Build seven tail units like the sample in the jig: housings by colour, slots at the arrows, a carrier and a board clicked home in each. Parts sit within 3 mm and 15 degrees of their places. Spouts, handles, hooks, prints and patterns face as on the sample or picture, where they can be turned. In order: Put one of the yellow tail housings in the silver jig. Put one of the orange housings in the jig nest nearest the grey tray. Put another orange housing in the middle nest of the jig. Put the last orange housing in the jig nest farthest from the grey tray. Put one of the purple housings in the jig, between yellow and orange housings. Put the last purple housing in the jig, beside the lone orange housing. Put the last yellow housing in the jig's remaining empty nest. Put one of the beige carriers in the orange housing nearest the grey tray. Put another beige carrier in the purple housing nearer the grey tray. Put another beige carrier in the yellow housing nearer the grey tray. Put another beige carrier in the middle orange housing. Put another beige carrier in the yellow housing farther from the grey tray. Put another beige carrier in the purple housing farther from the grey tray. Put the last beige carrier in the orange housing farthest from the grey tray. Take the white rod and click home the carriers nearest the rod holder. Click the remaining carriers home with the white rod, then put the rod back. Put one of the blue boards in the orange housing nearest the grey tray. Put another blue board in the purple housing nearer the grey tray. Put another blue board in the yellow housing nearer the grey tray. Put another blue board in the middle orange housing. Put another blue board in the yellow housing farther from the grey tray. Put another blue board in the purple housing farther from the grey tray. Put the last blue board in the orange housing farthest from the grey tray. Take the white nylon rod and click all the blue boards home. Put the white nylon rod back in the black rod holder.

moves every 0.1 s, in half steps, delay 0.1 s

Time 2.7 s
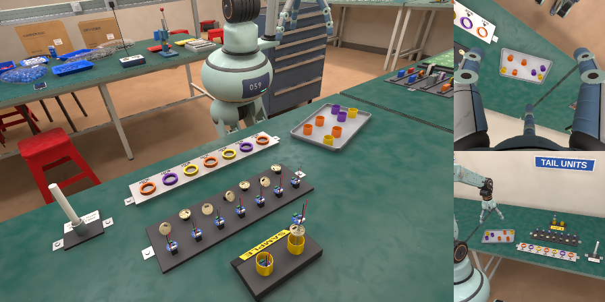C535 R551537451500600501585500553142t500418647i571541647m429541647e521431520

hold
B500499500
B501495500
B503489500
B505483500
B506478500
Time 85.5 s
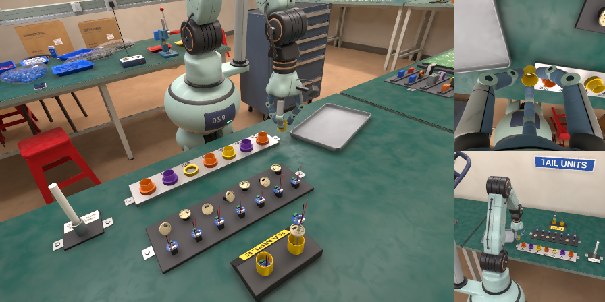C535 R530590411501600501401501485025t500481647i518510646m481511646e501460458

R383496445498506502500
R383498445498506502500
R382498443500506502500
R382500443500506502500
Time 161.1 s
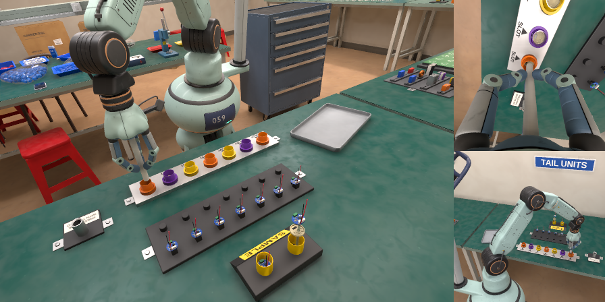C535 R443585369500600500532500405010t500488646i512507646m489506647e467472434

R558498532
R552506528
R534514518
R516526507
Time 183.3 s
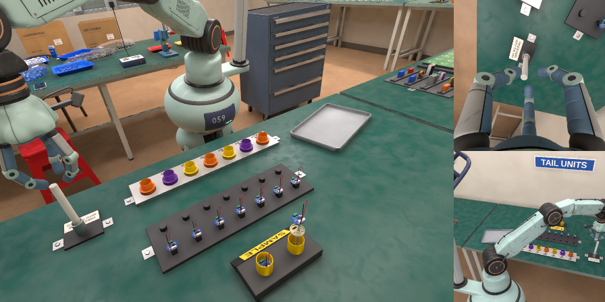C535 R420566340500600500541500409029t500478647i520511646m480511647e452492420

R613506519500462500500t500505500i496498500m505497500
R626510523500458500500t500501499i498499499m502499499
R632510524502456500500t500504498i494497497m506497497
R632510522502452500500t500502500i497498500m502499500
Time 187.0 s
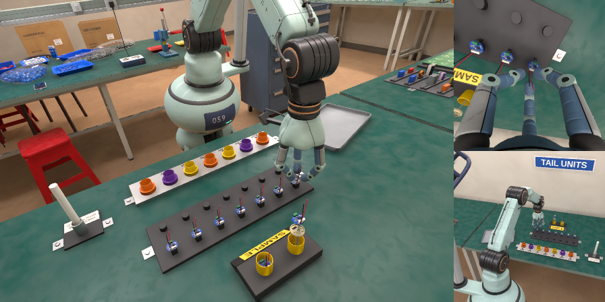C535 R532594360500600500594501534015t500484647i514508647m487508647e505485428

Rt500506500i495497500
Rt500506500i495497500m505497500
Rt500506500i495497500m505497500
Ri495497500m505497500
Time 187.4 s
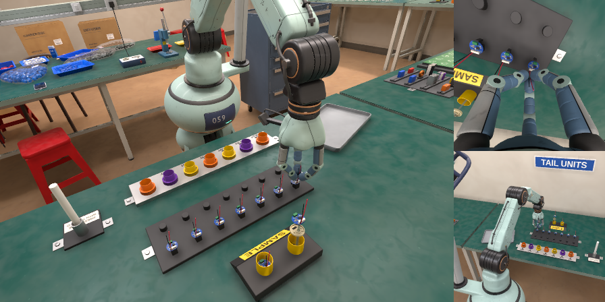C535 R532594360500600500594501534003t500491647i508505647m492505647e505485428

Rt500501499i498499498m502499498
hold
hold
hold
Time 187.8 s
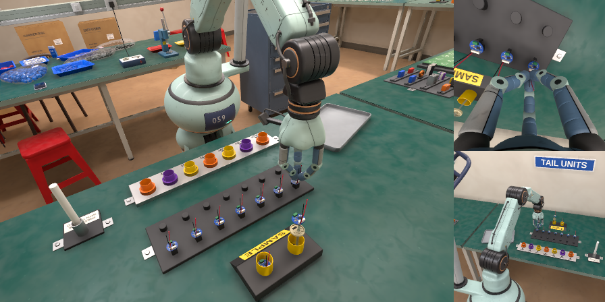C535 R532594360500600500594501534000t500493647i507504647m493504647e505485428

hold
R499482504
R498466513
R493470542500502498500
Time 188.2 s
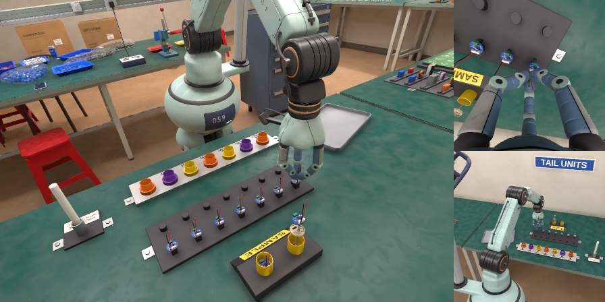C535 R532593360500600500594501534000t500493647i508504647m493504647e505484429

R488484573498502498500
R485488602
R485490620498500498500
R482490619498500498500
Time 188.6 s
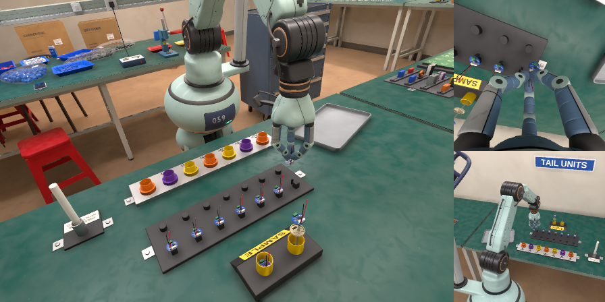C535 R530588375500600498594500533000t500493647i508504647m493504647e503473439

R484490606498502500500
R488494581500502500500
R492498558500500498500
R495500529
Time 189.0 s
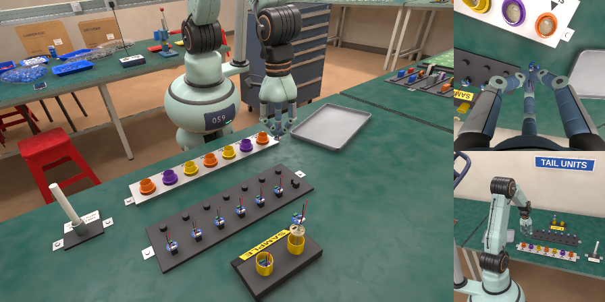C535 R527586398501600495595500532000t500493647i508504647m493504647e499461454

R497500509
hold
hold
R492500510501500504500
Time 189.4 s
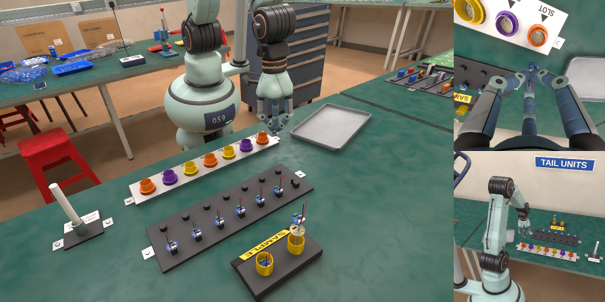C535 R526586401502600495595499532000t500493647i508504647m493504647e498460457

R481500522501502506500
R475502531501502506500
R472506535
R475508529498500502500
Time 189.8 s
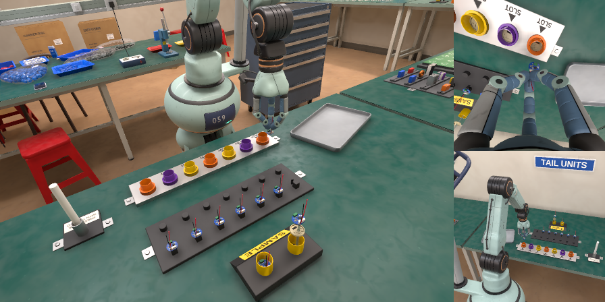C535 R522586405499600496595502532000t500493647i508504647m493504647e497458459

R481512522501500504500
R490518512500500502500
R496524503
R500524500
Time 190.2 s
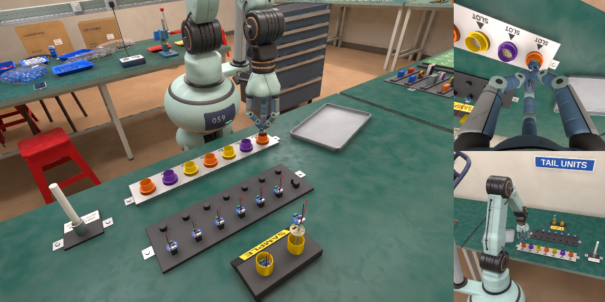C535 R518589410497600496595504532000t500493647i508504647m493504647e496458460

R500518500
R500510500
hold
hold
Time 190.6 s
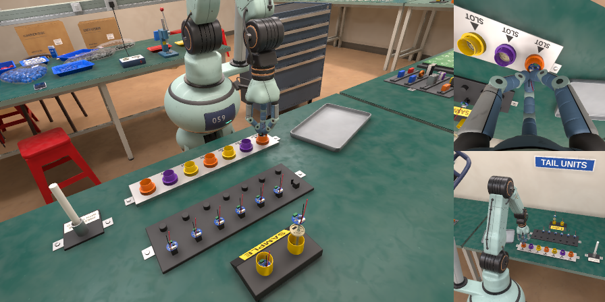C535 R518593410497600496595504532000t500493647i508504647m493504647e497459458

hold
R502502500
hold
R502504500
R500504500
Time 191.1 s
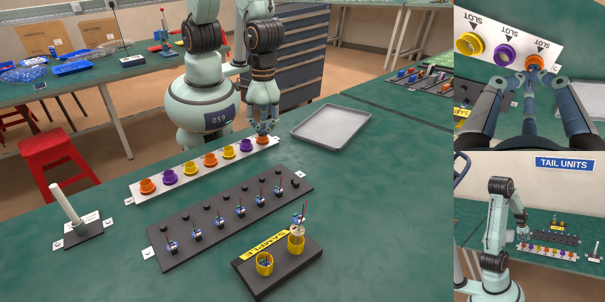C535 R518593410497600495595504532000t500493647i508504647m493504647e498459457

R500506500
R500506500
hold
hold
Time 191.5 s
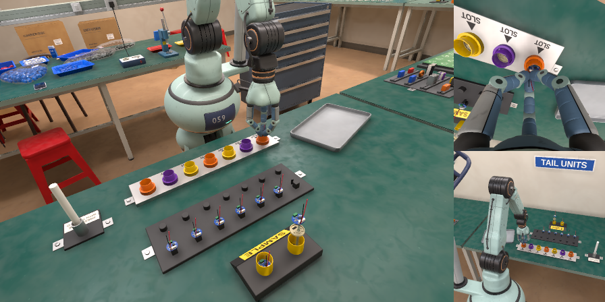C535 R518595410497600496595504532000t500493647i508504647m493504647e498460456

hold
Ri499500500m501500500
Rt500501500i499500500m501500500
Rt500498500i502501500m498501500
Rt500495500i504502500m496502500
Rt500492500i506503500m494503500
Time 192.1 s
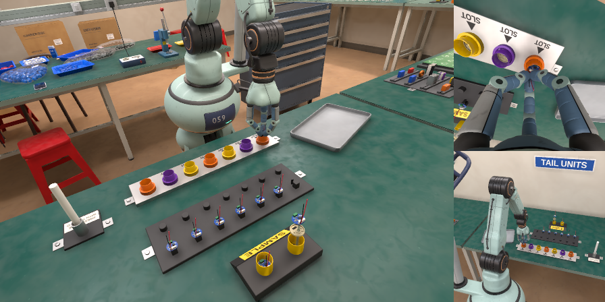C535 R518595410497600496595504532001t500492647i508505647m492505647e498460456

Rt500494500i504502500m496503500
hold
hold
hold
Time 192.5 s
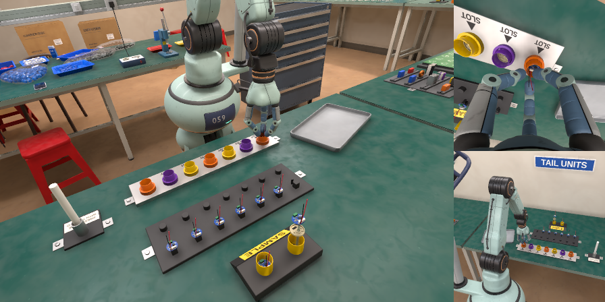C535 R518595410497600495595504532014t500485647i513507647m487508647e498460456

hold
R500490500
R500472500
R500454498t500499500i501501500m499500500
R501440492
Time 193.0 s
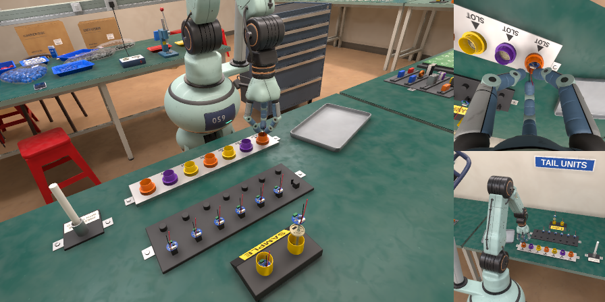C535 R518591410497600495595504532014t500485647i513507647m487508647e497459458

R501446469
R503468438502500500500
R506486408504498499500
R508492385
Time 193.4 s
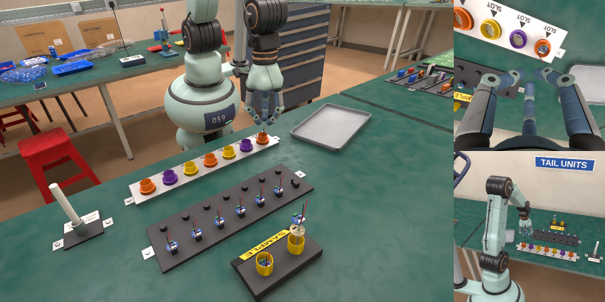C535 R519581401498600496595503532016t500484647i514508647m486508647e494457461

R505490369502498500500
R507488365502500498500
R506488373502500498500
R506488385500498498500
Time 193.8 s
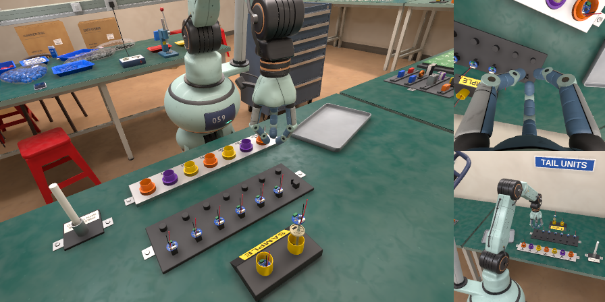C535 R521579373499600499594501533016t500484647i514508647m486508647e498467445

R506492408500498498500
R504496430
R501500457500500500500
R501500482
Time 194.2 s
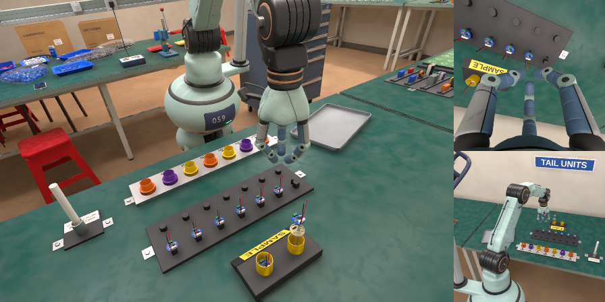C535 R522577354500600500594500534016t500484647i514508647m486508647e499479431

hold
hold
hold
R500538502
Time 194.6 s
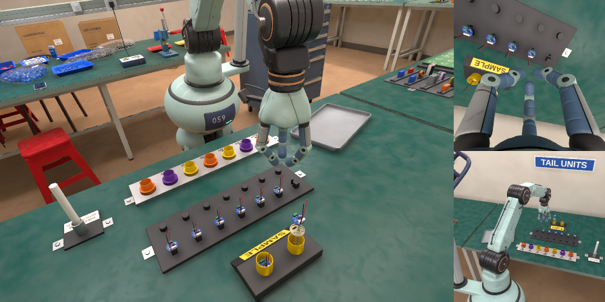C535 R522577353499600500594500534016t500484647i514508647m486508647e499481430

R501574504
R500570502
R498544498
R496530499
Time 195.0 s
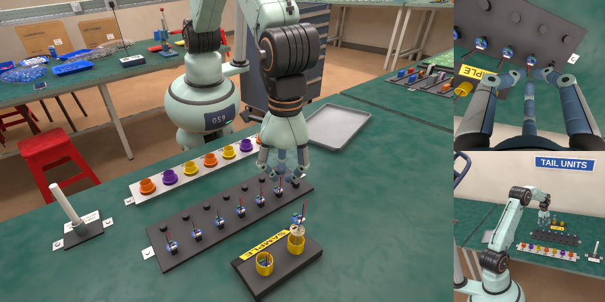C535 R522589354499600500594500534016t500484647i514508647m486508647e500484427

R498522498
R500514500
R500508500
hold
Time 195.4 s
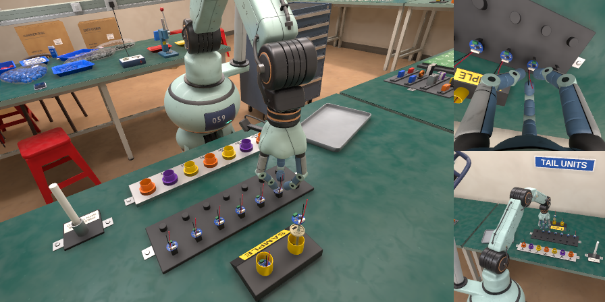C535 R521594353499600500594500534016t500484647i514508647m486508647e501487425

hold
R500500500t500506500i495497500m505497500
hold
Rt500506500i495497500
Rt500506500i495497500m505497500
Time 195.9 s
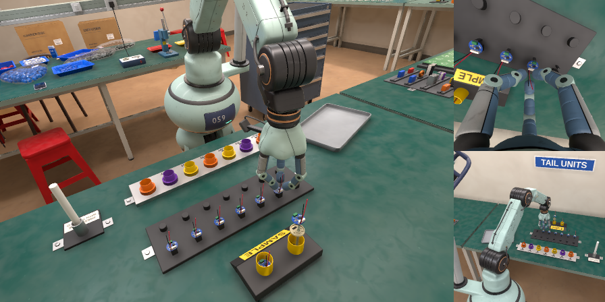C535 R521594353499600500594500534009t500488647i511506647m489506647e501487425

Rt500506500i495497500m505497500
Ri495497500m505497500
Rt500501498i498499498m502499498
hold
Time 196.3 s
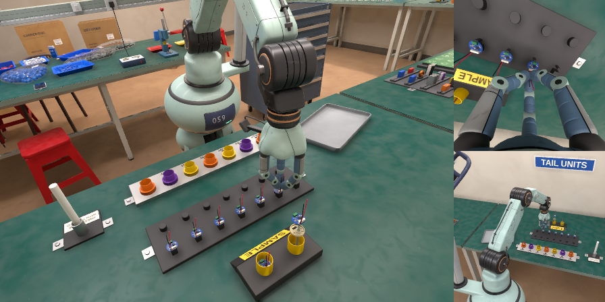C535 R521594353499600500594500534000t500493648i507504648m493504648e501487425

Rt500500499
hold
hold
R500484500
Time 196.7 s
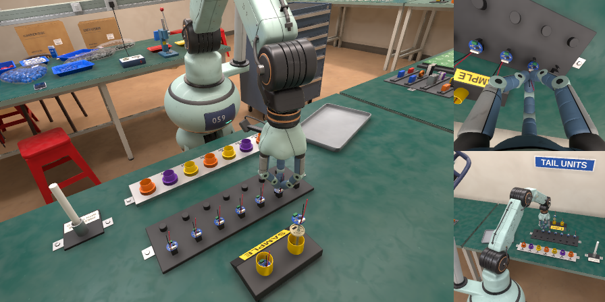C535 R521594353499600500594500534000t500492647i508504647m493504646e501487425

R498466502
R496458513
R495458527498502498500t500501499
R491474550498504498500
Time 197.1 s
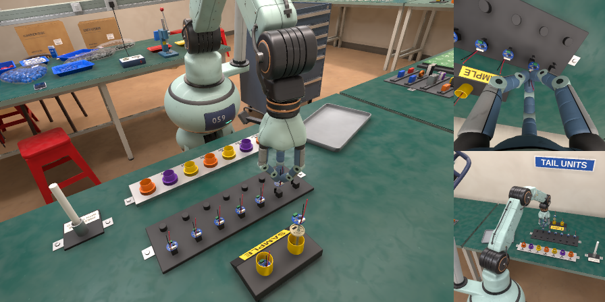C535 R521588355500600500594500534001t500492647i508504647m493504646e500483428

R485492578498504498500
R479502599498504500500
R477504612498506500500
R478502607500506498500
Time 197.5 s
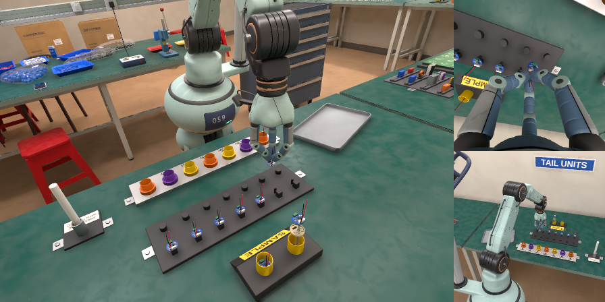C535 R518585370500600497595500531000t500493646i508504647m493504646e497471439

R480500593500506498500
R484502570
R491504550500502500500
R496504525500502500500
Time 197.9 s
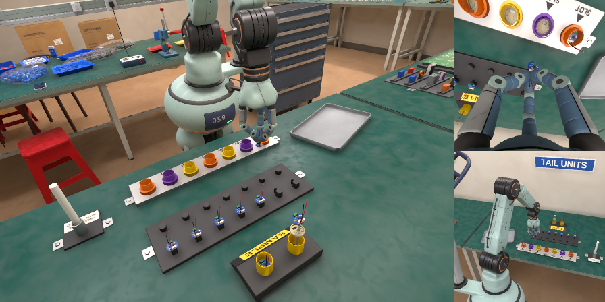C535 R513585390501600496596500527000t500493646i508504647m493504646e494461452

hold
hold
hold
R492500510502500500500
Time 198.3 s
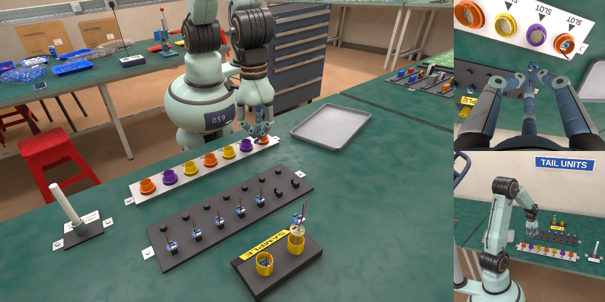C535 R513586394501600496596500526000t500493646i508504647m493504646e494460454

R481502522504500499500
R473502531504498501500
R470504536504498501500
R475508531
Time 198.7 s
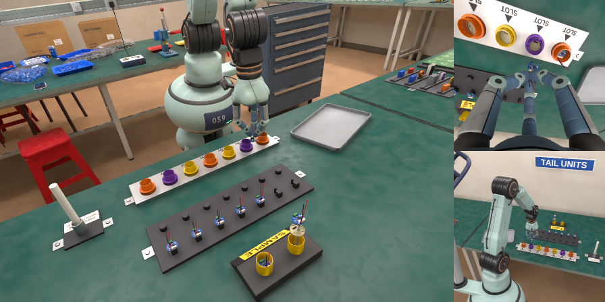C535 R509586398501600498596499527000t500493646i508504647m493504646e493459455

R483512521502500500500
R492518510
R496524503
R498524500m501500500
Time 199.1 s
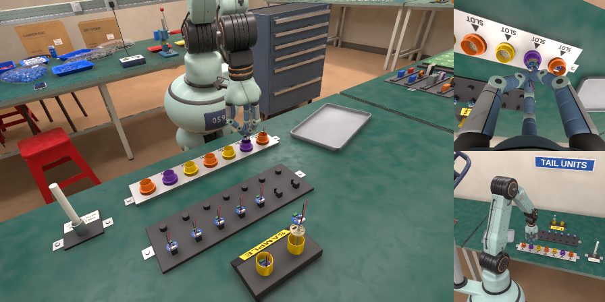C535 R505589403502600499596499527000t500493646i508504647m493504646e491459456

R500518500
R500510500
Rm502499499
hold
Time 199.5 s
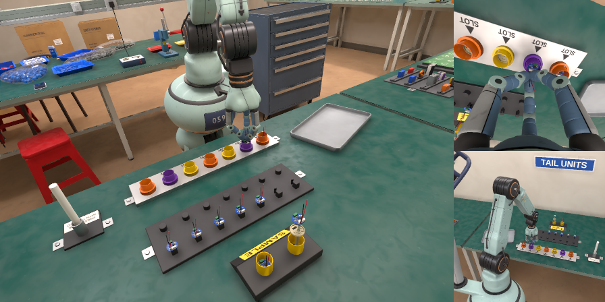C535 R505593403502600499596499527001t500493646i508504647m492504647e492460453

hold
R500502500
R500504500
R502504500
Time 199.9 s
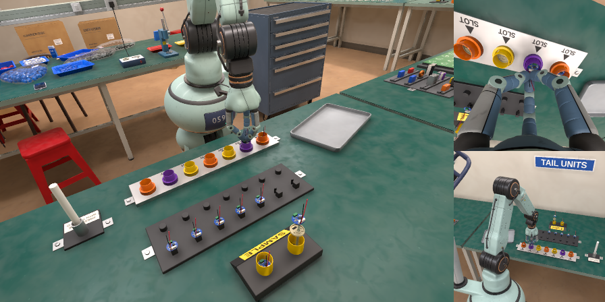C535 R505593403502600499596499527001t500493646i508504647m492504647e492460453

R502504500
R500506500
R498506500
hold
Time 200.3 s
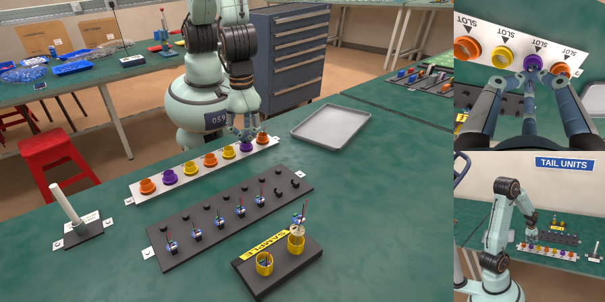C535 R505594403502600499596499527001t500493646i508504647m492504647e493461452

hold
Ri498499499
hold
Rm501500500
Ri499500500
